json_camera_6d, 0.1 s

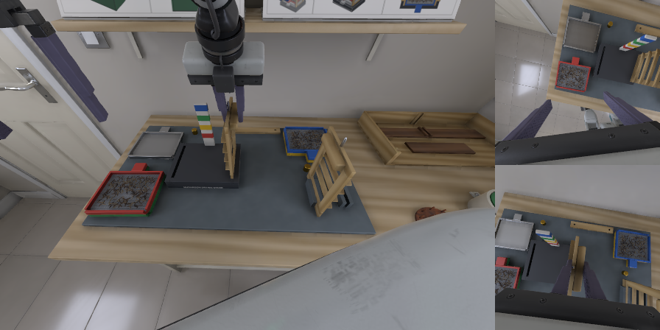R -36 -124 416, 1 35 94, 100 1 -2, 26. L -321 -73 269, 0 65 76, 94 -25 22, 128. Base. Camera 451, 0 -65 -76
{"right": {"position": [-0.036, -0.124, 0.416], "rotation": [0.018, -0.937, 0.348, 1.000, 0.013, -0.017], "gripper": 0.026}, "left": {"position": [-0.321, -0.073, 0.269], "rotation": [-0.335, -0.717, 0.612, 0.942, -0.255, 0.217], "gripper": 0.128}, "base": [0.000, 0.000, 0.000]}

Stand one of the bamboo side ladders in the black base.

{"right": {"position": [-0.036, -0.120, 0.420], "rotation": [0.018, -0.937, 0.348, 1.000, 0.012, -0.017], "gripper": 0.000}, "left": {"position": [-0.321, -0.073, 0.269], "rotation": [-0.334, -0.717, 0.612, 0.942, -0.255, 0.217], "gripper": 0.128}, "base": [0.000, 0.000, 0.000]}
